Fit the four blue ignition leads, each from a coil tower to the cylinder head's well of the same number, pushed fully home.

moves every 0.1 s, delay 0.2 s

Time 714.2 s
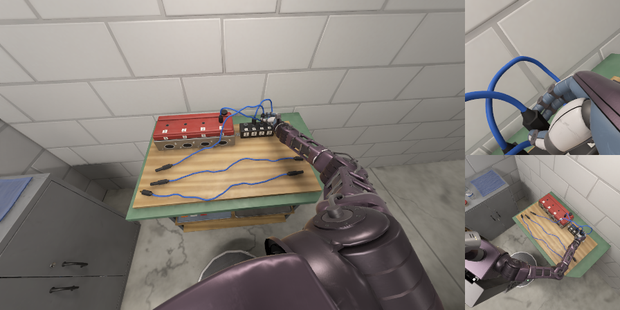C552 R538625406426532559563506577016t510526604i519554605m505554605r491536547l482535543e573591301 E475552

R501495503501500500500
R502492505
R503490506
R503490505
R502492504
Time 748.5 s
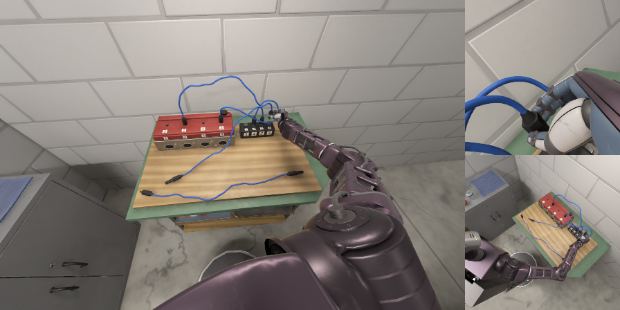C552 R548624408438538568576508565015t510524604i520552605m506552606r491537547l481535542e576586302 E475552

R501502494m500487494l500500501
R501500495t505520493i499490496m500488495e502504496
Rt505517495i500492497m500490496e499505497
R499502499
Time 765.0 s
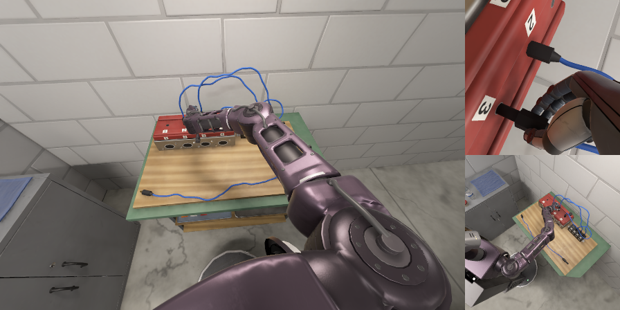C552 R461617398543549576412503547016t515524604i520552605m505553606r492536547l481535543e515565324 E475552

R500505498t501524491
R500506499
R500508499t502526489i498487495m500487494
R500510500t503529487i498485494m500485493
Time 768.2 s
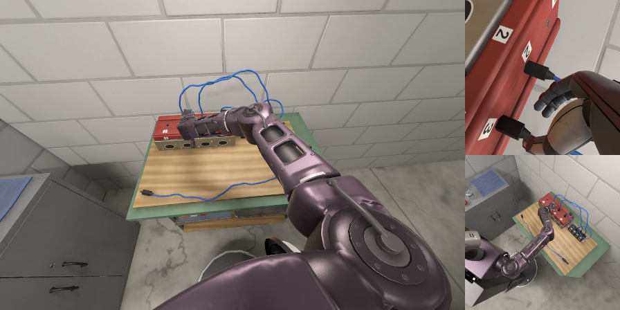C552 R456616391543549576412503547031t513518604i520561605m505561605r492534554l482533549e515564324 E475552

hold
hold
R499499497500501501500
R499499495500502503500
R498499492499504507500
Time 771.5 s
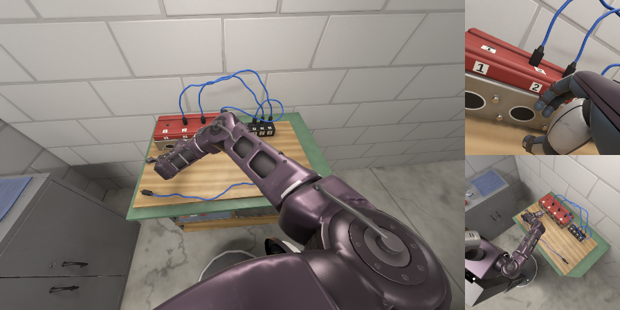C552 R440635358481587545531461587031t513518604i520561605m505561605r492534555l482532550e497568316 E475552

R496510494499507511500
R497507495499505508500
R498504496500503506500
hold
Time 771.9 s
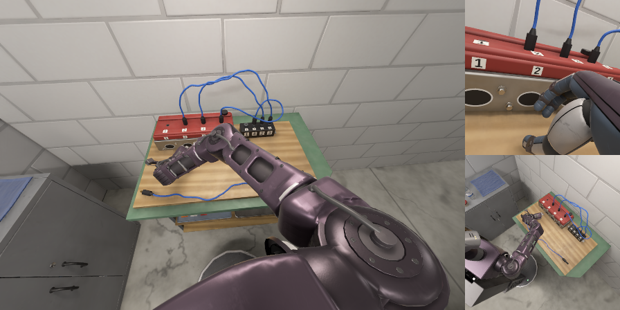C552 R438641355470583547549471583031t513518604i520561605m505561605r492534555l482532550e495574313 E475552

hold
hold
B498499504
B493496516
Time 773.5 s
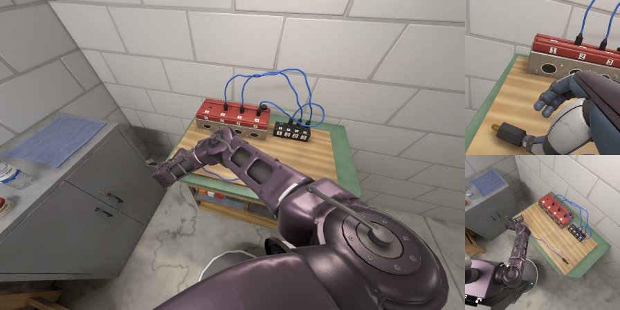C552 R437642355467582547552474581031t513518604i520561605m505561605r492534555l482532550e495575313 E475552

hold
hold
R497501500
R494505504
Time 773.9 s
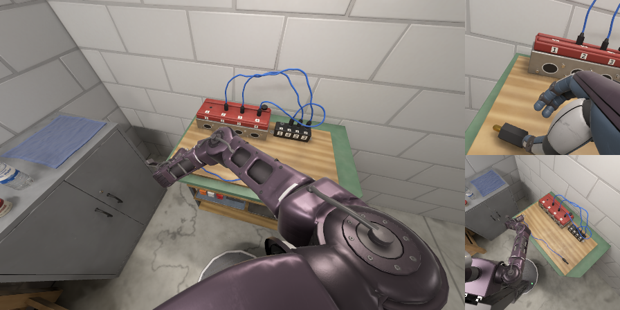C552 R438642355467582547552474581031t513518604i520561605m505561605r492534555l482532550e495575312 E475552

R490510506e493516488
R489514506e492522484
R493515504e493523484
R497514501e495520486
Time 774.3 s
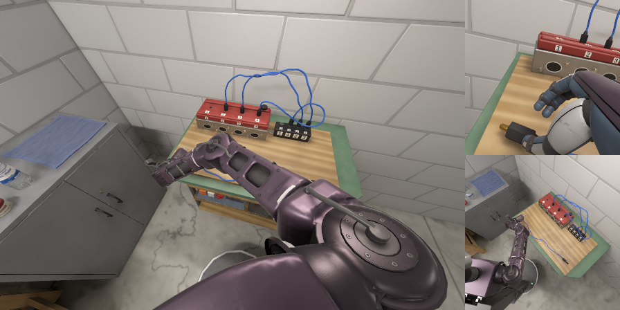C552 R435645357467582547552474581031t513518604i520561605m505561605r492534555l482532550e493578310 E475552

R500511500e498516490
R500508499500500500500t500504500i500496500m500495500
R500505499
Rt500504500i500496500m500495500
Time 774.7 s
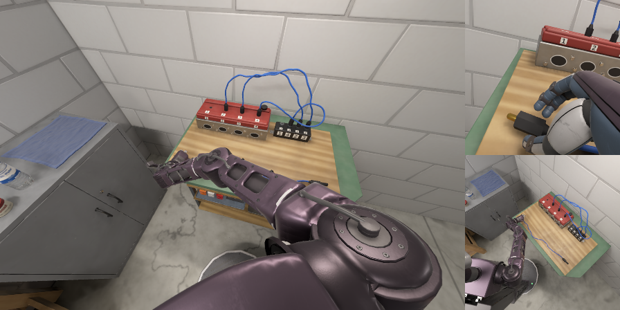C552 R434651358467582547552474581030t513518604i520560605m505560605r492534555l482532550e491587303 E475552

Rt499503500i500496500m500495500e501506498
Rt499503500i500496500m500499500
Rt499503500i500496500m500501500
Rt499499500i500496500
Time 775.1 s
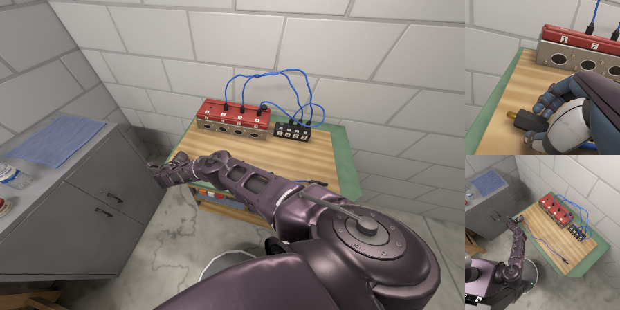C552 R433651358468582547552474581021t513522604i520556605m505555606r492534555l482532550e491588303 E475552

Rt499499500i500499500m500499499
Rt500507498i499497499m500495498r500500499
Rt501516496i499493498m500491497r500500498l500500498
R500498499t501522492i498490496m500489496l501500498
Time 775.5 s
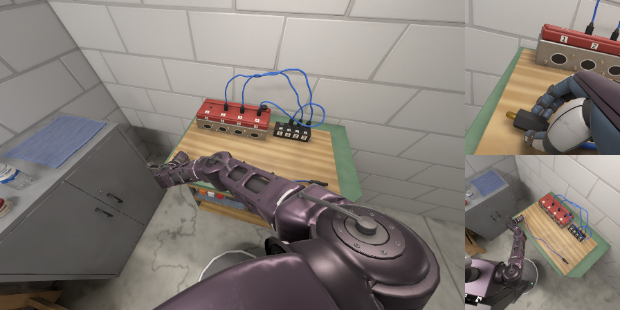C552 R434651358468582547552474581019t513523604i520553605m505556605r492534555l482532550e492588303 E475552

R500492499t501517494i499492497m500492497r500500498
R500487499t500513496m499493498r500500498l501501498e507498507
R500485499i499492498r500500498e508498508
R500488499r500500498l500500498e506499505
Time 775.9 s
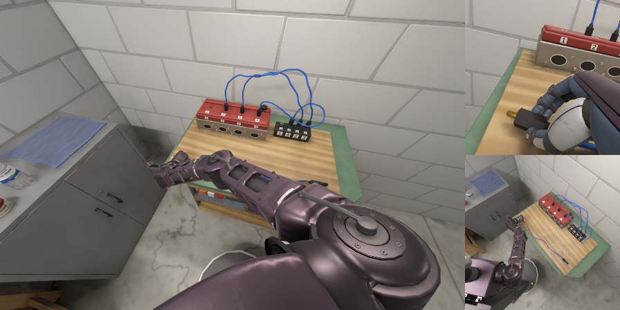C552 R434649358468582547552474581016t513526604i520553605m506555605r492534553l483533548e492588303 E475552

Rt501513496i499493498r500500498l500500498e503499503
hold
Rr500500498l500500498
R500499499
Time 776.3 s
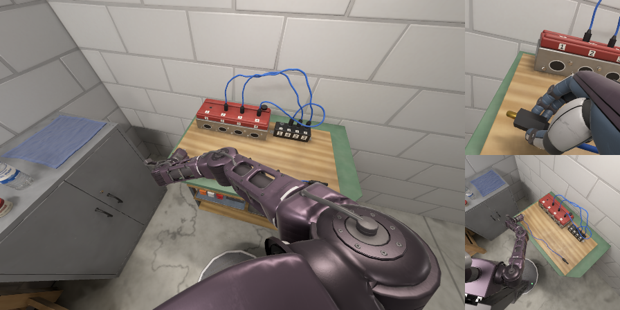C552 R433646358468582547552474581016t513525604i520553605m505554605r492534550l483533545e495587306 E475552

hold
R500496499501499500500r499501498l500501499
R500492499501497499500
R500485499502493499500
R500478499503489498500
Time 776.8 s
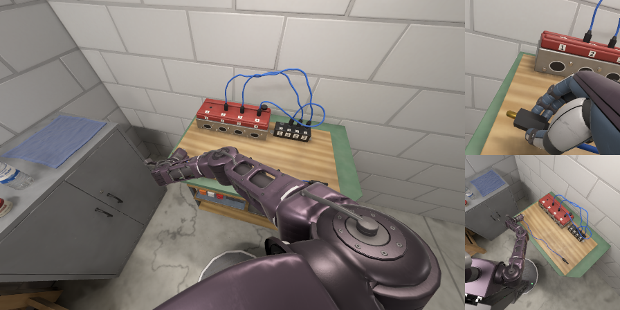C552 R434645358467582547552474581016t513525604i520553605m505554605r492534548l482534544e495587306 E475552

R501471499505486497500
R501466499506484497500e524477523
R501462499506482497500t501514496i499492498m500492497r500501499l500501499e526474523
R501460499506480496500e527471522
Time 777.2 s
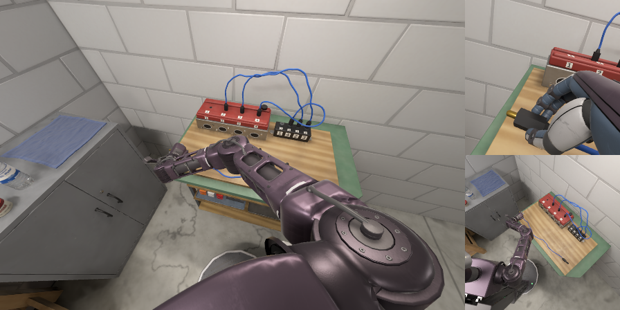C552 R433634358461580546535467588016t513525604i520553605m505554605r491535547l482534543e504580315 E475552

R500459499506480496500t500513496i499493498e527471519
R500460499506480496500t501516495i499492497r500501500e526468517
R500459499506481497500t500514496i499493497m500493497e524469514
R501459498507481496500t500516495i499492497m500492497e526467512
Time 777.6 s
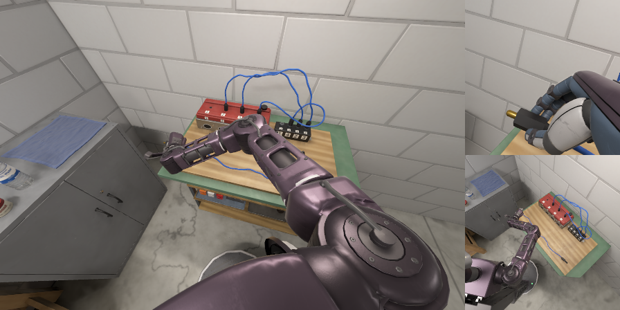C552 R433620358455579541512459591016t513525604i520553605m505554605r491535547l482535542e512572321 E475552

R502456498507483496500t501518494i499491497m500491496e522468509
R503454497507485495500t501520493i499490497m500490496e522466507
R504450497507488495500e521463505
R506447496507490494500e518460502
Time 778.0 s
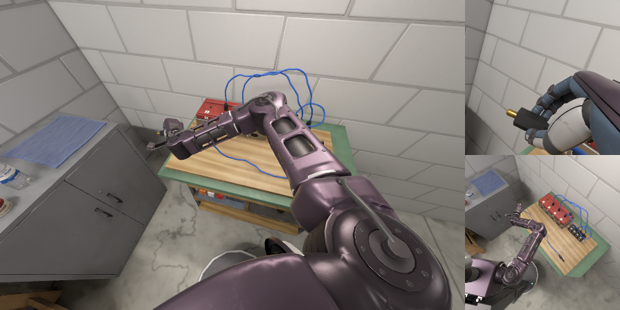C552 R434603357449578537487451586016t513525604i520553605m505554605r491536547l482535542e522559326 E475552

R508444495508493494500e518460500
R509442494508495493500e516458497
R510440494509495493500e517459495
R510442494509495493500e517460492
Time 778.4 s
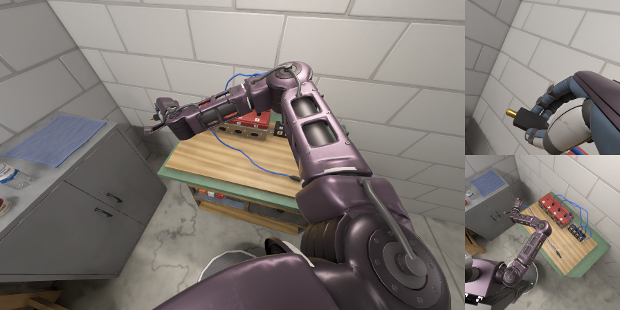C552 R437582356451578538473444578015t514525604i520552605m506554605r491536547l482535542e529544327 E475552

R510441494509496494500e516459489
R510441494509496493500e515460487
R509441493509496493500e516462485
R509441494508495493500e516464483
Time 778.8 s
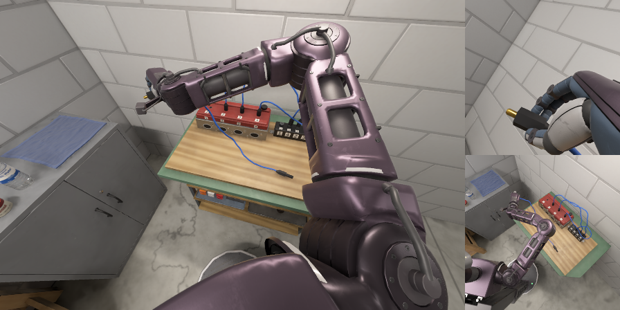C552 R441559355455577545463438569015t514525604i520552605m506554605r491536547l482535542e535527324 E475552

R510441493508495493500e516465481
R511440494509496493500e516467480
R511441493509496493500e515470479
R511442493509495493500e514472478
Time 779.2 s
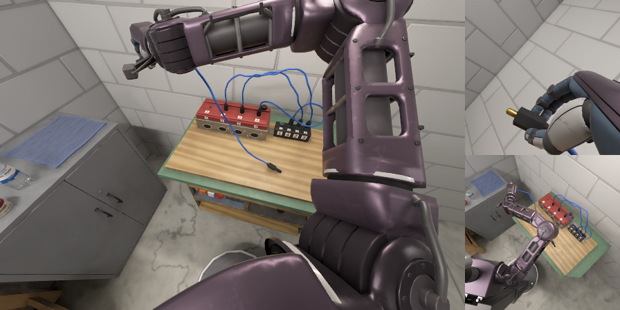C552 R446536353459576551452435559015t514525604i520552605m506553605r491536547l482535542e542513318 E475552

R513445492508496493500e515475478
R517450492508496493500e516479479
R522462490507497493500e520486481
R528475489507498493500e525492483
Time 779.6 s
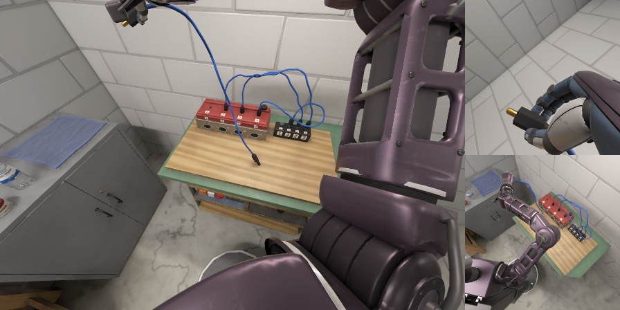C552 R451513351463573558443433548015t514525604i520552605m506553605r491536547l482535542e547501309 E475552

R535492487505500492500e531499486
R542504487504501491500e537505487
R546516486503502491500
R548523485502502491500e543524494
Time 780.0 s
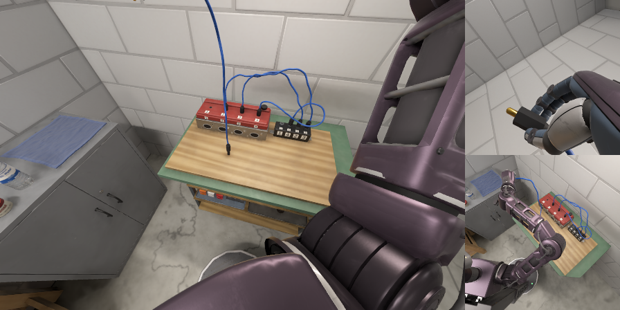C552 R463505347469571563436435541015t514525604i520552605m506553605r491536547l482535542e557497302 E475552

R548526486501502491500e542530497
R548528490501503490500e539535498
R545530495502503490500e536536496
R543533500502503490500
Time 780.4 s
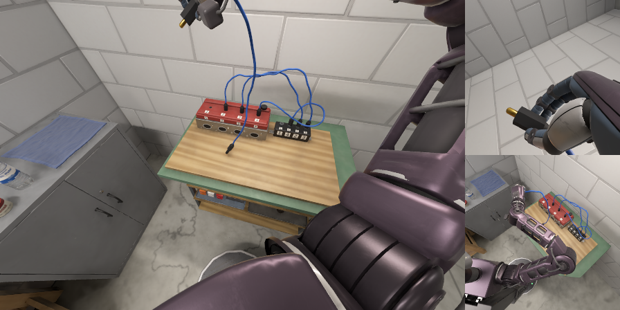C552 R483514342479572566430442541015t514525604i520552605m506553605r491536547l482535542e573506300 E475552

R539536507502503491500
R537539512502503491500
R535541517501503490500
R534542519501502490500t500517494i499492497m499492496
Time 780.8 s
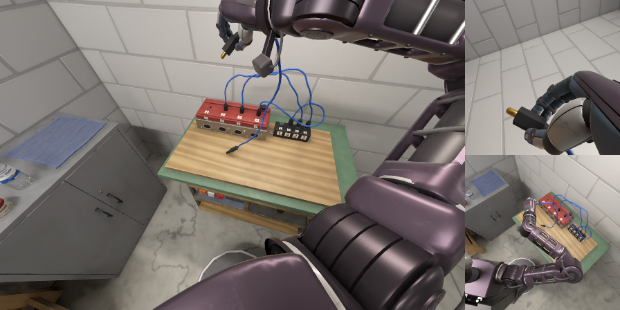C552 R503529345492572569424450542015t514525604i520552605m506553605r491536547l482535542e589525297 E475552

R533543520502502491500t499515495i499493498m499493496
R533543520502503491500t499514496i499494498m499493497
R533542520502503491500
R533542521502503491500
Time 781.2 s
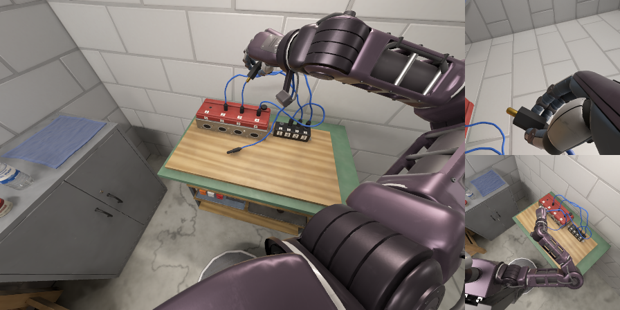C552 R515544352501570571420458543016t514525604i520553605m505553605r491536547l482535542e595537294 E475552

R533542521502502491500
R533543521502503491500
R531543521502503491500
R529543522502503490500
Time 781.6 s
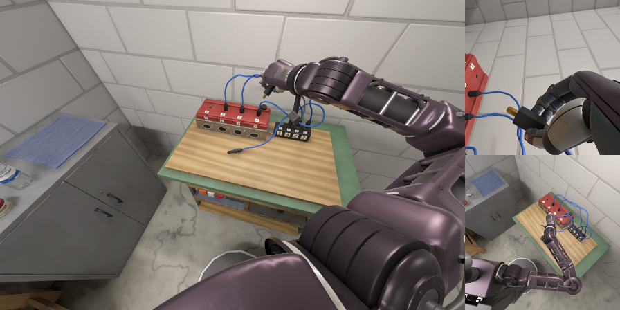C552 R531563362514567573417468545016t514525604i520553605m505553605r491536547l482535542e601552286 E475552

R527544525502503490500
R525545527503503490500t499516495i499492498m500492496e500496503
R523545528503503490500t500518494m499491496e496492510
R521546528502502490500t500520493i498490497m499490495
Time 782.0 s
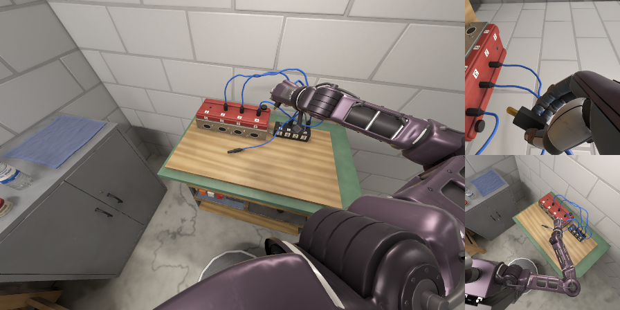C552 R542579370524563574415476548016t514525604i520553605m505553605r491536547l482535542e602554284 E475552

R519546529502503490500
R519546529503503490500t500521492i498488496m500489495
R518545529503503490500
R518543529502502491500
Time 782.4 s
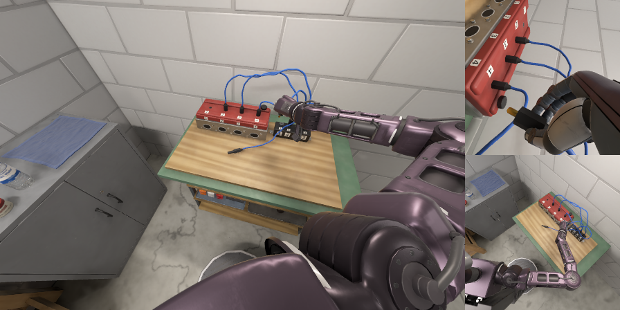C552 R551598382535557574415486550015t514525604i519553605m504553605r491536547l482535542e599551290 E475552

R516537528502502492500
R514532527502502493500
R511524526502502495500e481521517
R508517524501501496500
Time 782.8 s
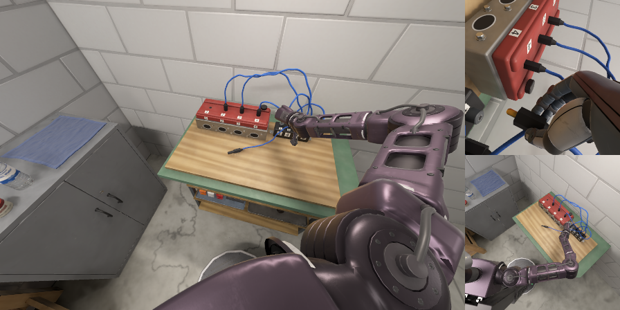C552 R559614393543550575415495552015t514525604i520553605m505553605r491536547l482535542e590551302 E475552

R507511520501501497500
R504505516t499518494i499490497m500491496
R502502511t498515496i499492498m500492497
R501500507
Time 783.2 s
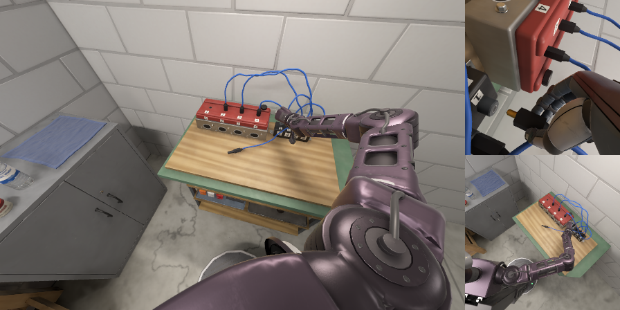C552 R562621403547547575416499553015t514525604i520553605m505553605r491536547l482535542e583558308 E475552

Rt499515495
R500499500
hold
hold
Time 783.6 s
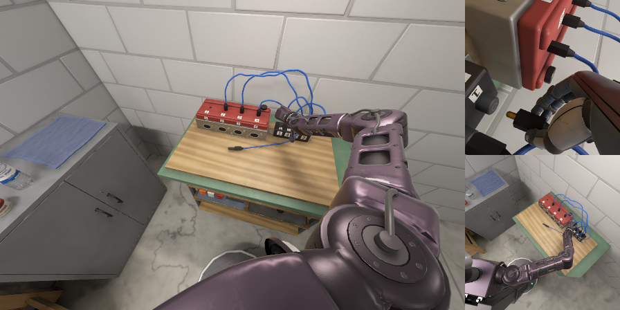C552 R563622405547547575416499554016t513525605i520552606m506553605r491536547l482535542e580560310 E475552

hold
hold
hold
R499499500
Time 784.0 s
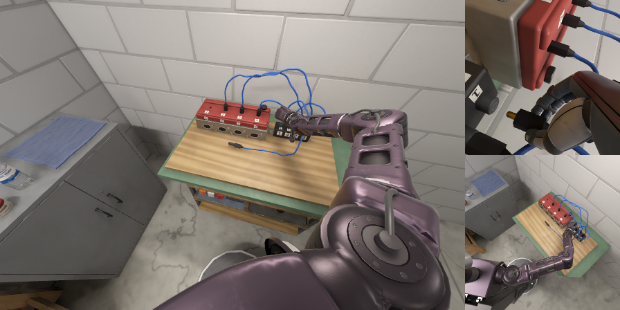C552 R563622405547547575416499554016t513525604i520552606m506553605r491536547l482535542e580560310 E475552

hold
hold
hold
hold
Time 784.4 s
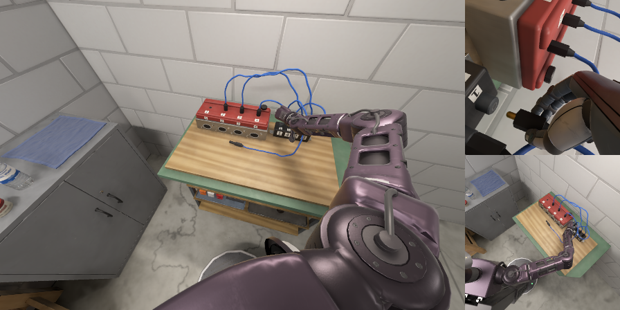C552 R563622406547547575416499554016t513525604i520552606m506553605r491536547l482535542e580560310 E475552

hold
hold
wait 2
R499501500494500502500
R499504500490500503500
